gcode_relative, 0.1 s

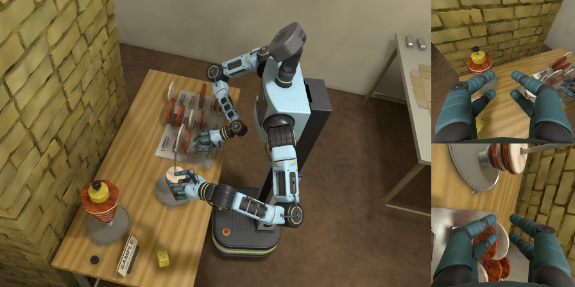R 364 4 170, 83 8 -56, 55 11 83, 21, tips 19 -18 131, 19 18 131, -19 18 131, -19 -18 131. L 451 387 440, 72 -49 -48, -57 -82 0, 26, tips 19 21 131, 19 -21 131, -19 -21 131, -19 21 131. Base. Camera 421 1056 1531, -8 -61 -78, -99 0 10

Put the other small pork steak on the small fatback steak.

T1 G91 G1 X-4.5 Y-23.8 Z0.2 A-1.6 B3.3 C-1.8 S20.8
T2 G91 G1 X0.0 Y-0.3 Z0.1 A0.0 B0.0 C0.0 S25.6
